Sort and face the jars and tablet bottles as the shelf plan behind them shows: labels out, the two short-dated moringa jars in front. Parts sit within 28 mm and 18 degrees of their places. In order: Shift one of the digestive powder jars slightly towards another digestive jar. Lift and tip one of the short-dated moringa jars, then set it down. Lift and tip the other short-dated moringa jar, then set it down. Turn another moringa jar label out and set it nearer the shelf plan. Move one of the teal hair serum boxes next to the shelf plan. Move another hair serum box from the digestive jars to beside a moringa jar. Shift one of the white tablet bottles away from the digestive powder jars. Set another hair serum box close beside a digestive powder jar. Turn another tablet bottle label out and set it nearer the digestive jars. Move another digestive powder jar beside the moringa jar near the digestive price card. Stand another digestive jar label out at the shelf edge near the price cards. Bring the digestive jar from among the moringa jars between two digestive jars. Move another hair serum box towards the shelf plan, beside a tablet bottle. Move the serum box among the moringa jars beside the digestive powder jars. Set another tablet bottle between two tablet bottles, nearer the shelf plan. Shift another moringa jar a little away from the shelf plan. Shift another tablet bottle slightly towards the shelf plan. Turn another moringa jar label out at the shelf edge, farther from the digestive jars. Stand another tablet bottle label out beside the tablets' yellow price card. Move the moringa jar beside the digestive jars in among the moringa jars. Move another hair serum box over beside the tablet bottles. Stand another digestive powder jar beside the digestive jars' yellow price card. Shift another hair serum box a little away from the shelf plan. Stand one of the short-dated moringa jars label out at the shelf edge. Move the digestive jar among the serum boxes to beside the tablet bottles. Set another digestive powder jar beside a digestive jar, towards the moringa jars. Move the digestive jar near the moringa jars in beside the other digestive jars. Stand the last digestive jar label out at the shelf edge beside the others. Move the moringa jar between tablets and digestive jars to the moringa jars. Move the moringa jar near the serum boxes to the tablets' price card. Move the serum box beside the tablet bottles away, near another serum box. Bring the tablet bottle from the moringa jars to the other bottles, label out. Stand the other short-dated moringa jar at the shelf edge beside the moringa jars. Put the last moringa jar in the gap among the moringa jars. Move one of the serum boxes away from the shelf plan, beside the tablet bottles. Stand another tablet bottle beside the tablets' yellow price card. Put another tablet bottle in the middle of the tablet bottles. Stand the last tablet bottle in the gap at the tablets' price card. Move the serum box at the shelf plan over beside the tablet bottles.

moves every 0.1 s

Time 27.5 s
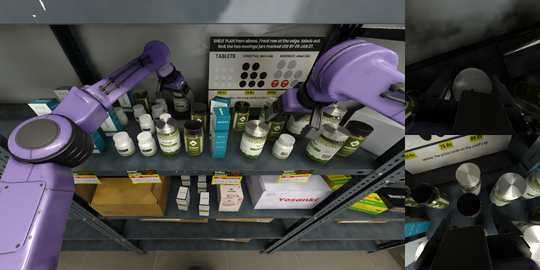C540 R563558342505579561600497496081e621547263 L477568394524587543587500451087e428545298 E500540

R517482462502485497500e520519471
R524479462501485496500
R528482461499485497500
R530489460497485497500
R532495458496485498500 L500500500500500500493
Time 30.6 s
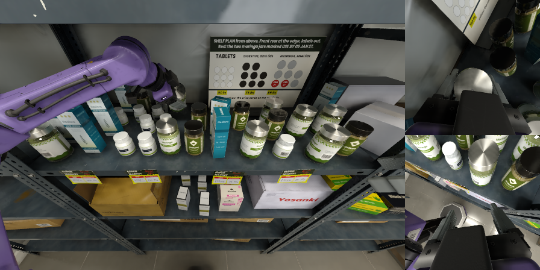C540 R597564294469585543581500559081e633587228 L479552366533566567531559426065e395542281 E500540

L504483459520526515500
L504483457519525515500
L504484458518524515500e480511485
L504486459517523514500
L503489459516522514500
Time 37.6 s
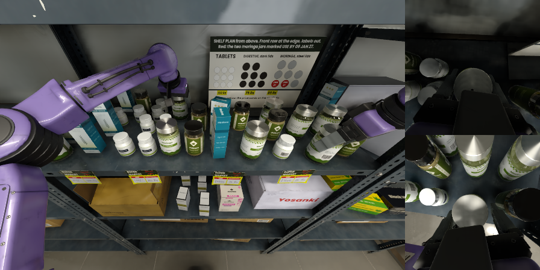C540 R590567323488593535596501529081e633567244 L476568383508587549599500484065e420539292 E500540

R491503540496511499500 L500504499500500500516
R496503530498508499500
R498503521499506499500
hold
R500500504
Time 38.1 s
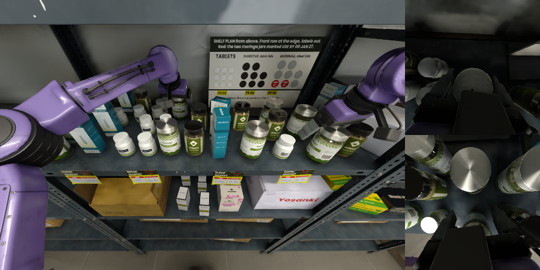C540 R588568334493594533598501519081e629558253 L476569383508587549599500484081e419539292 E500540

hold
hold
hold
hold
R499501505499501500500 L499497494500501500500
R499502511498503500500 L497493486501502499500
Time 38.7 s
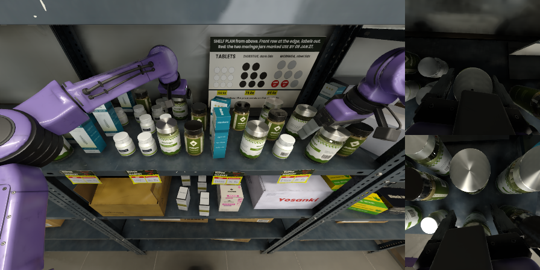C540 R588568334493594533598501518081e629558254 L476569383508587549599500484081e419539292 E500540

R500505524497507499500e491492520 L495487472501503499500
R500507535496510499500 L491484462502505499500
R499508541495511499500 L485485457502506499500
R499508540496510499500 L478488457502506499500e457499473
R499506531497507499500 L471492458502506499500e455505471
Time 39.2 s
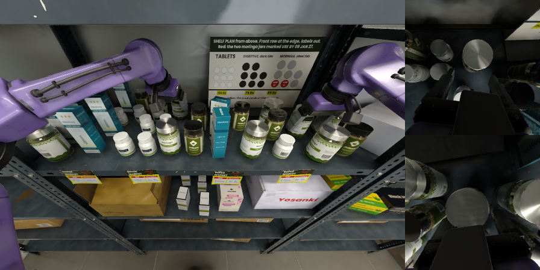C540 R588571349498596527600501505081e622552265 L471563367513585551597499476081e404536283 E500540

R499503521499504499500 L466494458502506499500e454511470
R500501510500502500500 L465496459502506499500
R500500503501501500479 L465498460501506500500
L465499459500506500500
L464500457500506500500
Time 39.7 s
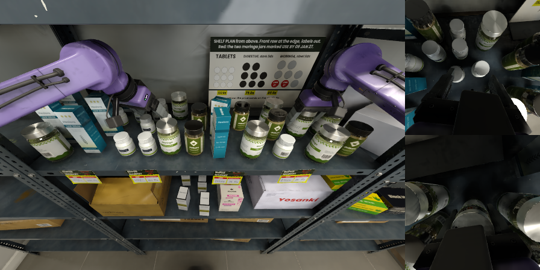C540 R587572354500597526600500501066e620551269 L456561349519583553595499468081e385542268 E500540

L464501456499506500500
L464501456499506500500
R500500500500500500492 L465501455498506500500
L464502454498506500500
R500496500 L462503453498506501500
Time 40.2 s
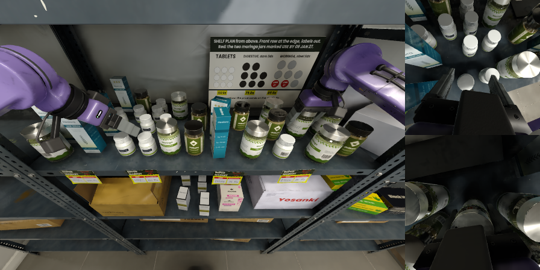C540 R588572354500597526600500501066e620551269 L440561329524583551591498459081e371554251 E500540

R500491500 L458504452499506501500
R500488500 L453505452499506502500
R500489499 L448505451498507502500
R500492499 L445505452498507502500
L445504454498507501500
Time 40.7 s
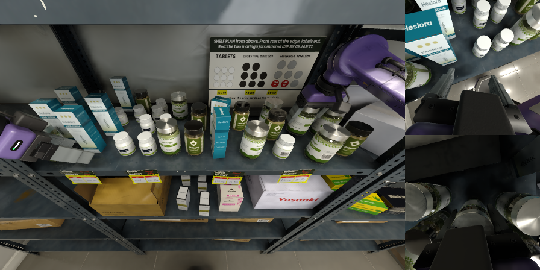C540 R588568354500597526600500501066e619549269 L419563307528584547587500450081e366576235 E500540

L451504460499506501500e502537473
L459503467499505501500e503524474
L471503476499503502500
L481501484498502501500
L490501491499501501500
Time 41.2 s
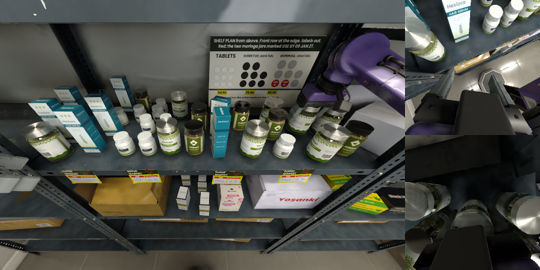C540 R588568354500597526600500501066e618549270 L403564293530584545583500444081e367587226 E500540

hold
hold
hold
hold
R500499501500503500500
R500498503501508500500 L500500500
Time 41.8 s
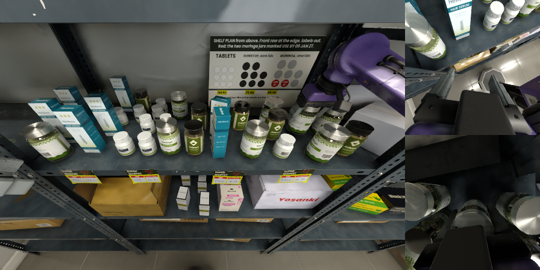C540 R588568354500597526600500501066e618548270 L401564292530585544583500444081e367588225 E500540

R501498507502516500500
R502498510502524499500
R505498513502531499500
R505498514501534500500e486488511 L500500501
R506500513500533501500 L501498504501499500500
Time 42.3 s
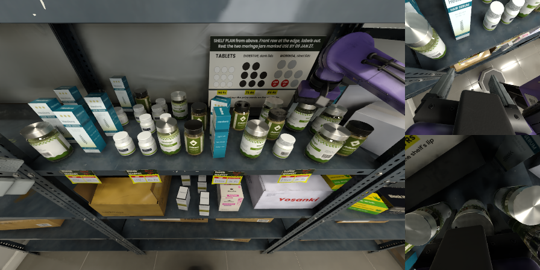C540 R589567359510596526593500463066e614544272 L401565292530585544583500444081e367588225 E500540

R506501511499530501500 L502496508502496499500
R505505508499524500500 L505492517505493499500
R503507506499517500500 L507489525507489498500
R501510503 L509486533509486497500
R501511501 L510485537511484496500
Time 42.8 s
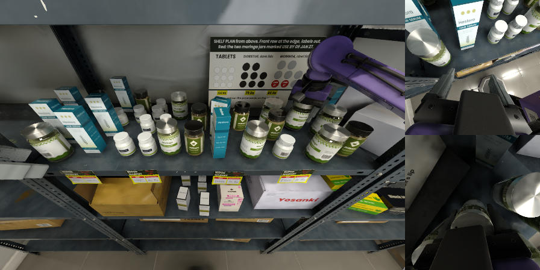C540 R591570363517597520575500434066e609541276 L404561301526580554589502454081e366585228 E500540

R501509499 L510486535510485497500
R501505499500500501515 L508488529509488498493
R500501499 L506491520506491498500
L503494513505494498500
L501497507
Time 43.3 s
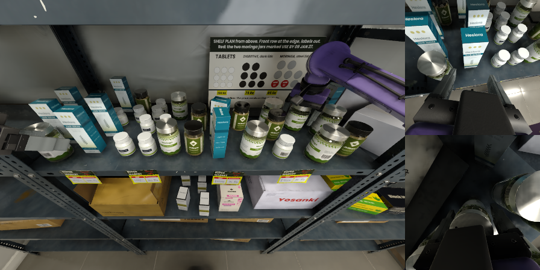C540 R591573363517597519575500434081e610542276 L407557313518573566596503471074e366581232 E500540

L500499503
hold
hold
R499497499501497500500 L501498504501498500500
R497494497502493501500 L502496509502496499500
R493491490503487502500e513507490 L504492518505493499500
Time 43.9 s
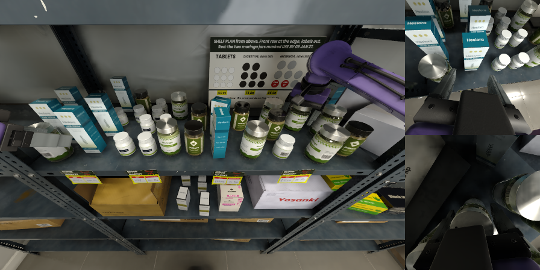C540 R591572362516597520576501435081e610542275 L407556314517571568596503473074e366580232 E500540

R490490482504481503500 L506489525508490498500
R491492471505477502500 L507487533510487497500
R495493462506473500500 L507486537510485497500
R501494452507469498500 L504488536510487497500
R505493445508466496500 L502489531508489498500
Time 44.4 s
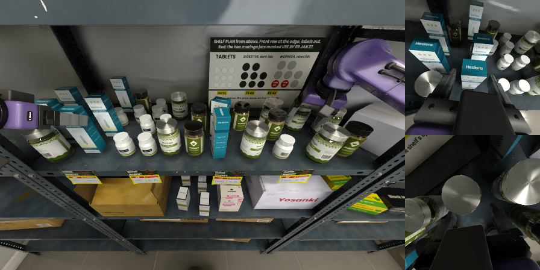C540 R587568349505594533595506469081e622549263 L410551329505561579600501493074e366572237 E500540

R505493443508466496500 L500493523506492499500
R503492445507469496500 L500495515504494499500
R502494450505475497500 L499498508
R503496453504479498500 L499499503502499499475
R506498453504480499500 L499500501501500500500
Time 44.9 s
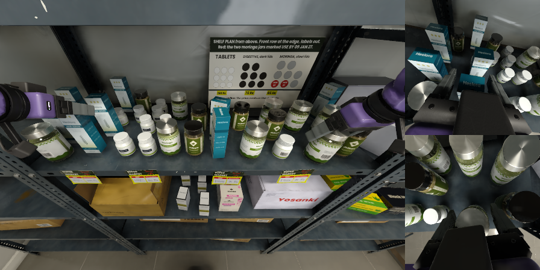C540 R589565325493590543599502513081e632564245 L409549336499556583600500501060e366569240 E500540

R510499451504479501500
R513500447504477501500
R514500447504476501500 L500500500
R512500452504477501500 L500500500500500500495
R510500461503481501500e497525479 L499499500
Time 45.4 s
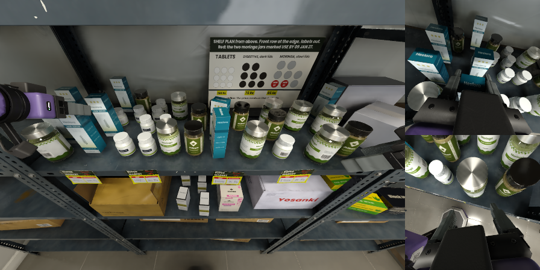C540 R595565303476586545589500546081e634583233 L409549336499556583600500501053e366569240 E500540

R507500472502486501500e497514483 L499495500
R504500481501491501500e498507486 L499489500
R502500490 L500486500
R501500496499498500500 L501487500
L501491500
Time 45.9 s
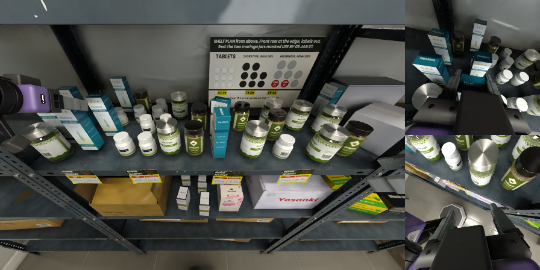C540 R597564295469585544582500558081e633587227 L409545336499556583600500501053e367566241 E500540

hold
hold
hold
hold
L505497501501500500500
L512492504502500500500
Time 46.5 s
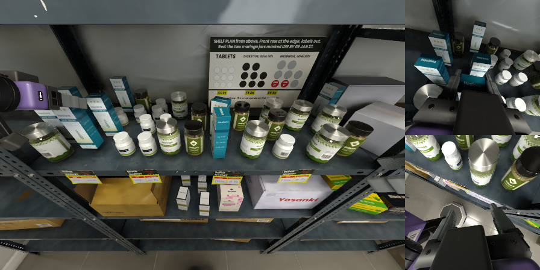C540 R597564295469585543581500558081e633587228 L410543336499556583600500501053e367566242 E500540

L525485508505499500500
L537478511508499499500
L545475513509499498500
L546474514510499497500
L541477520512499498500
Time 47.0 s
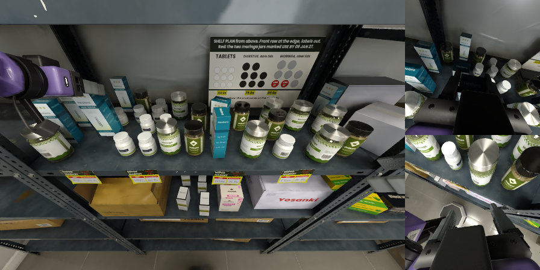C540 R597565295469585543581500558081e633587227 L425535341499547588600498503053e371554248 E500540

L535480526515500499500
L530485532516500501500
L528489536516501502500
L529492540513500502500
L532495545510500502500e523484532
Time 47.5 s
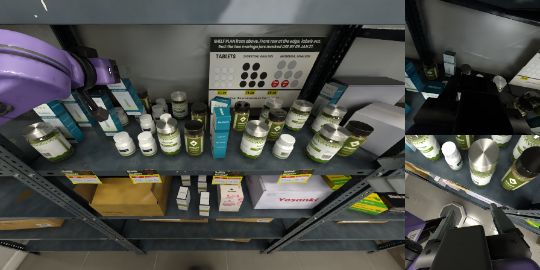C540 R597564295470585543581500558081e633587228 L440528356498526596600498503053e378545258 E500540

L535497551507500502500e530482538
L537498555504500503500e537482541
L538499558e543482541
R499500500 L538501557500500502500e546486540
R495499501500501500500 L536503550499500501500e544491536
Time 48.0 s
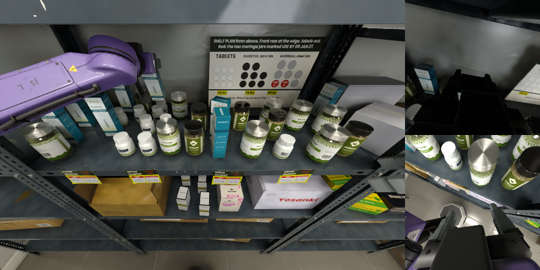C540 R597564294470585543581500558081e633587227 L456527380497521598600501503053e394537276 E500540

R488498502501502500500 L533507541497500501500
R475496505502504500500 L531511533495500500500
R461495507502506501500 L531516529493501499500
R446493511503508501500 L538524526488501499500
R437491515504510502500 L544532524483501499500e553507525
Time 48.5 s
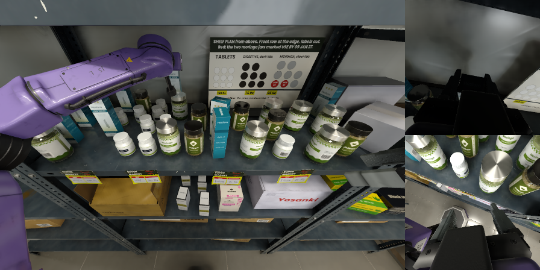C540 R584563297473584547586499552081e634582231 L472533396498530595600501502053e413536288 E500540

R431491518506511502500 L546534517480501499500e555509523
R429491519506511503500 L541532510481501499500e550511518
R427491518507511503500 L531525504485501499500
R426490517507511503481 L521519501489500499500
R430491516508510503500 L510514500493500500500
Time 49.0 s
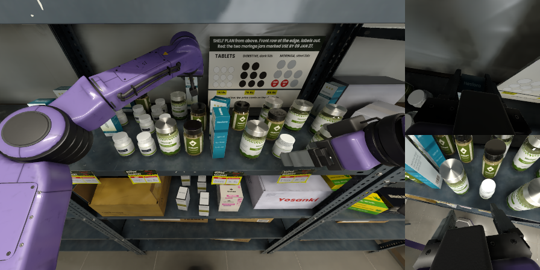C540 R556559304479579557593498537081e630558246 L488545401499552585600500501053e433539295 E500540

R436492516508509503500 L503513500497500500500
R447494515507507503500 L500508500
R457495512505505503500e473465524 L500504499500500500516
R469496509504504503500
R480498506
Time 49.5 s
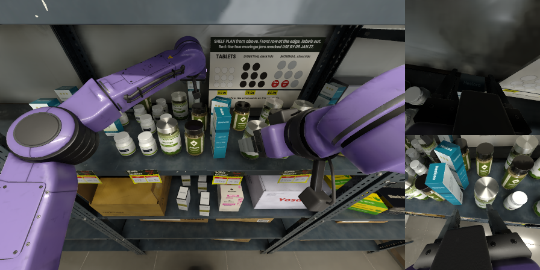C540 R530556311485573567597498525062e618538258 L490549401499556583600500501069e435540296 E500540

R490499503502501501500
R497499501
hold
hold
hold
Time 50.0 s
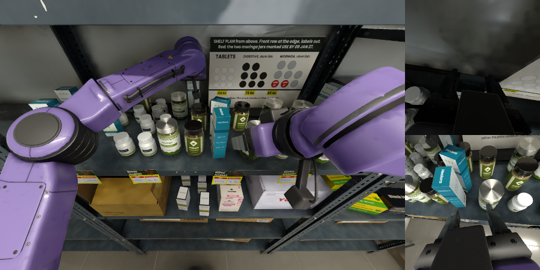C540 R528556312485571568597498524062e616537260 L490549401499556583600500501069e435540296 E500540

hold
R493500502500501501500 L500499495500501500500
R485499504501502501500 L501498487499503500500
R471498509503504501500 L500499473498505500500e476494494
R462497515505505501500 L498500462496507500500e467493491
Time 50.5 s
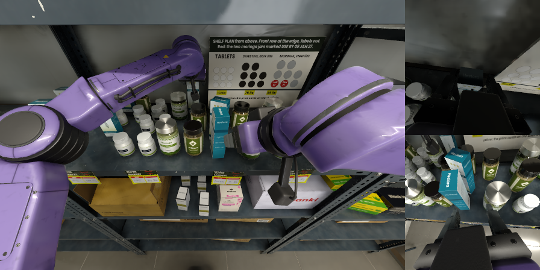C540 R521556314486570570598499520062e612533261 L490549395502557582600500497069e430538295 E500540

R463497522506507502500 L488502457495508501500e458494487
R472498526505507502500 L478503456495508501500e453495484
R486498525504506501500 L470506459495507502500e450499481
R495499520503505501500 L467506461495506502500e450503479
R500499512 L464507461495506502500e451506477
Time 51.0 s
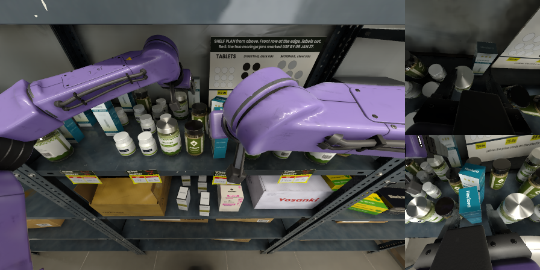C540 R512555324492565576599500511062e600525268 L480551376510563577599502486069e410537287 E500540

R501499505501501501476 L461507458494507502500e450510474
R500499501501500500500 L456509453494508502500e448514469
L451510448493508502500e447518464
L449511446493508502500e449522459
L448510445493509502500e453526457
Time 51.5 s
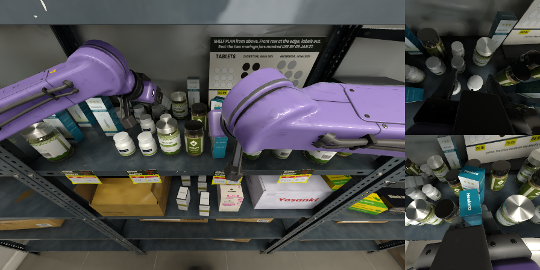C540 R512555325492564576599500511040e599525268 L459555354517569570596503474069e387544273 E500540

R500500499500500500496 L449510446493509503500e458529455
R501499500 L449509446492509503500e463531454
R500495500 L449509446492508503500e469533454
R500489500 L449509445492508502500
R500486499 L449509445493508502500
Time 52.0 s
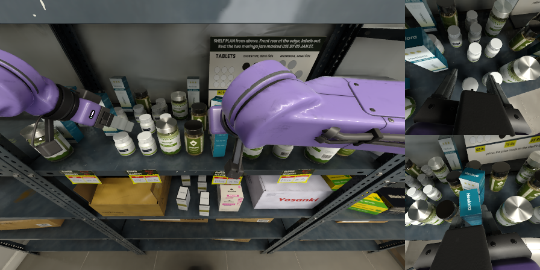C540 R512552325492564576599500511040e599525268 L436558330523576560592502461069e370558252 E500540

R500487499 L448509445493509502500
R501491499 L448509445493509503500
L448509445493509503500
L450508448494508503500
L453508452494507502500
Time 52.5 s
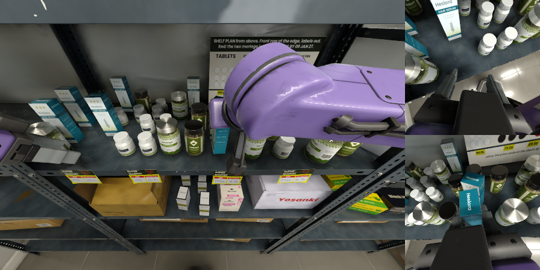C540 R512550325492564576599500511040e599524267 L414562306528582550586501449069e366577233 E500540

L460507459495506502500
L467506466496505502500
L477504476497504501500
L484503484497503501500
L492501492
